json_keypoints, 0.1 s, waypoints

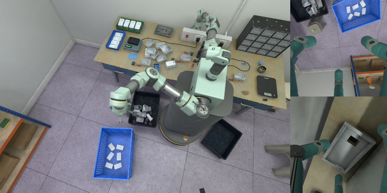R 140 -880 59, -2 -21 -98, 10 97 -22, 108, tips 0 -26 147, 70 40 147, -69 40 147. L 500 359 405, 14 0 -99, -39 92 -6, 88, tips 0 52 147, 45 -26 147, -45 -26 147. Base. Camera 251 582 1275, 14 -39 -91, -95 -30 -2
{"right": {"points": [142.7, -854.1, 176.2, 133.1, -942.1, 72.9, 146.5, -817.4, 45.2], "thumb": [0.0, -26.2, 146.7], "index": [69.6, 40.1, 146.8], "middle": [-69.5, 40.1, 146.8]}, "left": {"points": [483.4, 359.1, 523.6, 479.5, 408.4, 401.7, 521.4, 309.2, 407.9], "thumb": [0.0, 52.1, 146.5], "index": [45.0, -26.0, 146.8], "middle": [-44.9, -25.7, 146.9]}, "base": [0.0, 0.0, 0.000]}

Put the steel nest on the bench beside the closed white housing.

{"right": {"points": [152.1, -859.6, 160.0, 140.1, -947.0, 56.5, 156.7, -822.9, 29.1], "thumb": [0.0, -26.8, 146.8], "index": [69.4, 40.2, 146.8], "middle": [-69.0, 40.0, 146.4]}, "left": {"points": [484.0, 359.4, 523.6, 479.3, 409.3, 401.8, 522.1, 309.4, 407.8], "thumb": [0.0, 52.4, 147.0], "index": [45.3, -25.6, 146.9], "middle": [-45.2, -25.8, 146.9]}, "base": [-0.2, 0.1, 0.000]}
